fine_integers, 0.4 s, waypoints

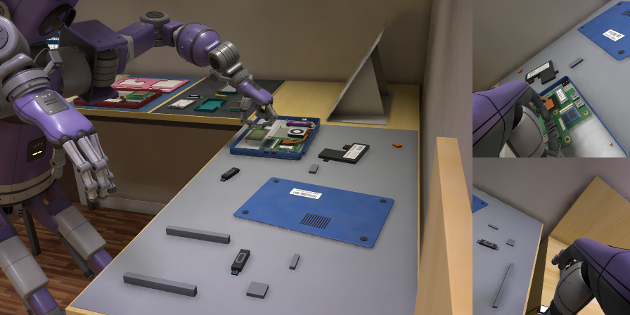R 514 -216 220, 0 0 -100, 100 0 0, 96, tips 15 -12 123, 21 106 124, 4 106 125, -13 107 122. L 391 473 60, -2 -2 -100, -97 -26 2, 18, tips 18 -24 107, 18 -68 108, 6 -45 63, -10 -43 56. Base. Camera 1077 -596 514, -54 75 -39, 82 57 -5
51371,-21552,22011,22211,22217,24,9600,1493,-1205,12306,2112,10566,12424,394,10633,12532,-1255,10669,12162,39089,47323,5971,24756,-18941,-44,1764,1782,-2373,10678,1760,-6810,10751,634,-4465,6303,-995,-4268,5585,0,0,0

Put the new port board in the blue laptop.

51376,-21536,21954,22208,22216,8,9600,1492,-1200,12307,2112,10562,12425,393,10631,12533,-1256,10666,12164,36042,62333,4772,24627,-19007,-16,221,1786,-3217,10331,1917,-5791,10328,635,-4467,6294,-993,-4272,5577,-2,2,0
